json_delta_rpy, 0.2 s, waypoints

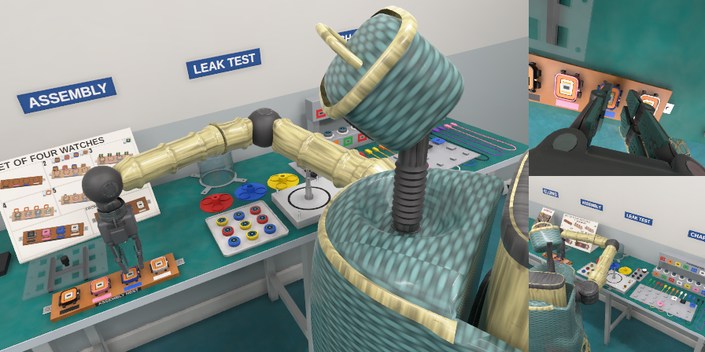R 685 142 838, 1 -1 -100, -52 -85 1, 26. Base. Camera -87 485 1459, 57 -67 -49, -80 -60 -11

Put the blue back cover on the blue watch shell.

{"arm": {"position": {"x": 0.0, "y": -43.6, "z": 11.8}, "rotation": {"roll": 0.2, "pitch": 0.5, "yaw": -2.5}, "grip": 0.47}}
